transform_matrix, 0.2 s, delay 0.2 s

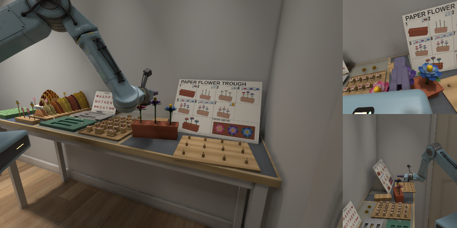R 704 132 991, 70 71 -2, 71 -70 1, 0. Camera 538 -556 1084, 33 91 -26, 94 -34 2
matrix: 0.008 0.715 0.699 0.704 0.020 -0.699 0.714 0.132 1.000 0.009 -0.020 0.991; gripper: 0.000

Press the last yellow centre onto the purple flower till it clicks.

matrix: 0.008 0.715 0.699 0.705 0.021 -0.699 0.714 0.132 1.000 0.009 -0.020 0.987
